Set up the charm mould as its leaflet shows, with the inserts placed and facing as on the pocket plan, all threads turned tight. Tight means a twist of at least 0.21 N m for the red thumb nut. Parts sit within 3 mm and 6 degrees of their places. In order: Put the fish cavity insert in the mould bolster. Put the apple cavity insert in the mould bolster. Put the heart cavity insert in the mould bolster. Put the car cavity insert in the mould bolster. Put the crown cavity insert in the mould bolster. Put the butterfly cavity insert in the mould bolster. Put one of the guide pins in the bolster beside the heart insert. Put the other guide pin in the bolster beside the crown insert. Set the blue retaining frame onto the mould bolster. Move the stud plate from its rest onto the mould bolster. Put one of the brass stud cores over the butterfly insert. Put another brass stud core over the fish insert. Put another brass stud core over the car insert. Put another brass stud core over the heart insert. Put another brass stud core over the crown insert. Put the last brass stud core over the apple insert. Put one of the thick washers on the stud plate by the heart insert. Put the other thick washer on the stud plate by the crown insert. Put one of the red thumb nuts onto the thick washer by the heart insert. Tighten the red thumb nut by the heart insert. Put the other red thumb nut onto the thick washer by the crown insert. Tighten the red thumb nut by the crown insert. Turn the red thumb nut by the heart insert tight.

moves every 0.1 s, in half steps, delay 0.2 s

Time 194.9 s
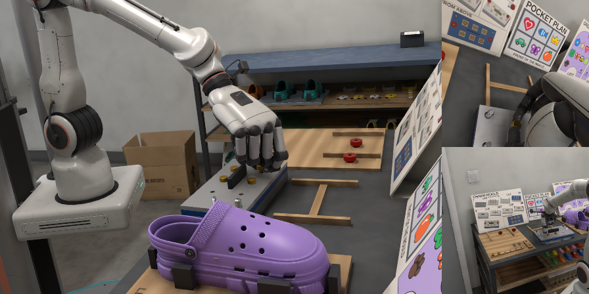C519 R512597485501600500564499423002t525549654i526581656m509564589r486561580l469560572e402488547

hold
hold
Rt501506498i501493497
Rt500499500i500499500
Ri500501500
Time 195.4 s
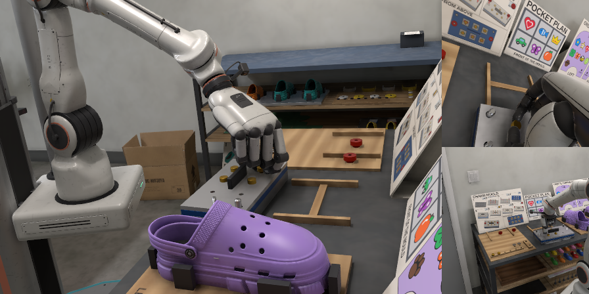C519 R512597485501600500564499423002t525549654i526581656m509564589r486561580l469560572e402488547

Rt500499500i500502500
Rt500499500i500502500
Rt500498500i500503500
Rt500492502i499509500m500498506r500497504l501497503
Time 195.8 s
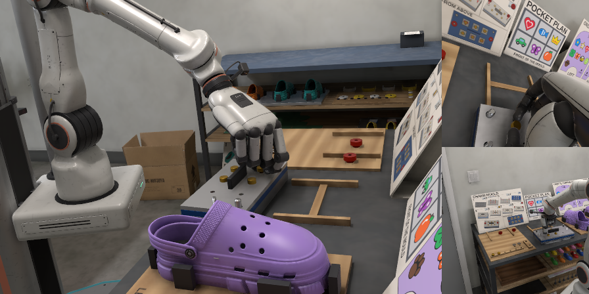C519 R512597485501600500564499423005t525546654i526582656m509564589r486561580l469560572e402488547

Rt500494500i498511500m500497510r500496505l500498504
Rt500497500i498510500m500497511r500497509l501497508
Ri499502500m500500509r500499506l501499504
Rm500501506l501500502
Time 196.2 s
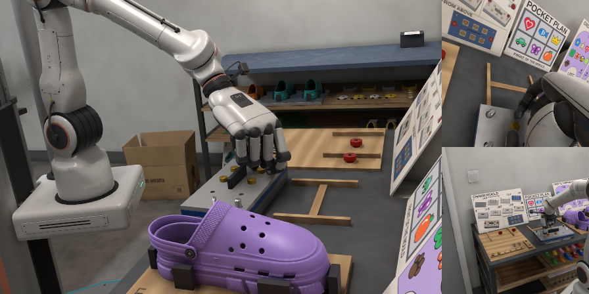C519 R512597485501600500564499423013t525541655i525590656m509562595r486558583l469558575e402488547

Ri500497500r500500503l500500502
R500490500t500501500m500500502r500500503
R500472500i500498501r500500503
R500458516500498500500r500500503l501500502
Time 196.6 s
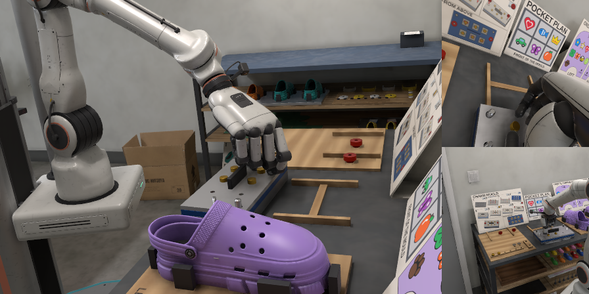C519 R512597485501600500564499423015t525541654i524592656m509562604r486557590l469557580e401488547

R503458544500494500500i500500501l501500502
R508470570502488501500i500500499
R512486594502484501500i500500499l500499502
R514498607502482501500
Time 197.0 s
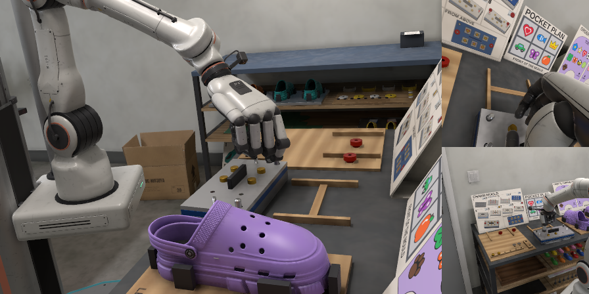C519 R513590489502600500566499425013t525542654i524591657m509562605r486557593l470556583e398488549

R513500611502482501500
R513500608502482501500l501500500
R513500608502482501500
R515500609504482501500
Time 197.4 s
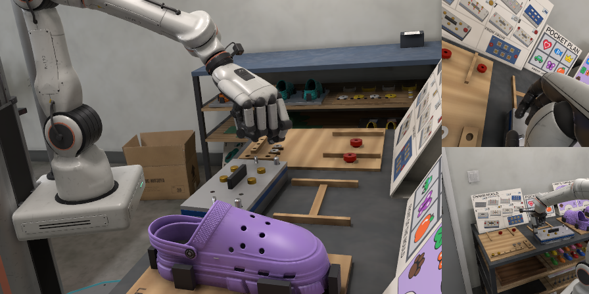C519 R516588514501600499576499434013t525542654i525591656m509562605r486557594l469555585e392488550

R513500611504480501500
R513500608504480501500
R513500608504482501500
R515500609503482503500
